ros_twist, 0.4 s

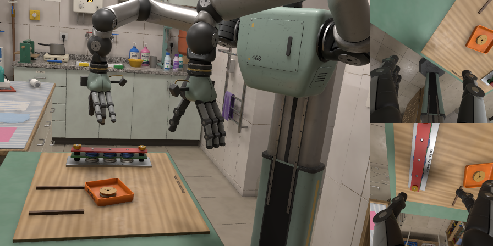R 518 -404 201, 0 0 -100, 27 96 0, 104, tips 0 -62 145, 23 101 131, 0 60 147, -23 103 129. L 541 64 263, 0 0 -100, 0 -100 0, 126, tips 0 76 145, 23 -74 147, 0 -74 147, -23 -74 147. Base. Camera 1247 708 527, -70 -67 -24, -71 70 9

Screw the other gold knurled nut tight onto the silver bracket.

right_twist: {linear: {x: -0.030, y: 0.116, z: 0.020}, angular: {x: 0.00, y: 0.01, z: 1.20}}
right_gripper: {position: 0.120}
right_thumb: {thumb_x: 0.000, thumb_y: -0.005, thumb_z: 0.000}
right_index: {index_x: 0.000, index_y: 0.000, index_z: 0.000}
right_middle: {middle_x: 0.000, middle_y: 0.006, middle_z: 0.000}
right_ring: {ring_x: 0.000, ring_y: 0.000, ring_z: 0.000}
left_twist: {linear: {x: 0.001, y: 0.000, z: 0.000}, angular: {x: 0.00, y: 0.00, z: 0.00}}
left_gripper: {position: 0.126}
left_thumb: {thumb_x: 0.000, thumb_y: 0.000, thumb_z: 0.000}
left_index: {index_x: 0.000, index_y: 0.000, index_z: 0.000}
left_middle: {middle_x: 0.000, middle_y: 0.000, middle_z: 0.000}
left_ring: {ring_x: 0.000, ring_y: 0.000, ring_z: 0.000}
cmd_vel: {linear: {x: 0.000, y: 0.000}, angular: {z: 0.000}}
